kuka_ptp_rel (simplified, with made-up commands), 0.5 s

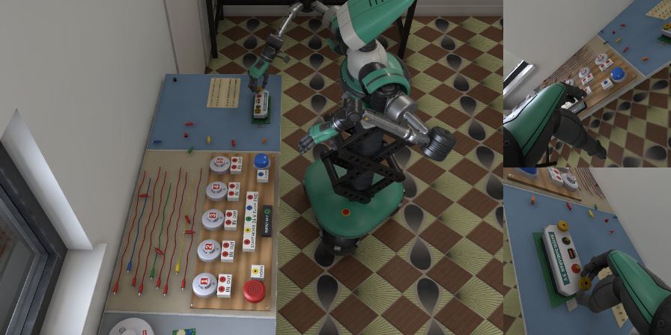R joints 104 76 -99 130 68 -54 34, 454 -190 67, -1 -1 -100, 89 45 -1, 27, tips 16 26 124, 24 68 126, 7 68 126, -10 43 56, -22 42 51. L joints 99 110 -60 129 105 -77 7, 359 375 245, 0 0 -100, -97 26 0, 96, tips 15 12 123, 21 -106 124, 4 -106 125, -13 -107 122, -28 -104 102. Torso joints 222. Base. Camera 788 1503 1563, -10 -63 -77, -98 20 -4

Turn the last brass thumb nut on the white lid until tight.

R: PTP_REL {A1 -2.99, A2 -6.78, A3 3.57, A4 -19.05, A5 44.18, A6 -7.22, A7 -75.46}
R: GRIP(30.4)
R: SET_index({index_x -0.2, index_y -1.3, index_z -0.3})
R: SET_ring({ring_x 0.2, ring_y -3.7, ring_z 6.5})
R: SET_little({little_x -0.4, little_y -2.2, little_z 8.1})
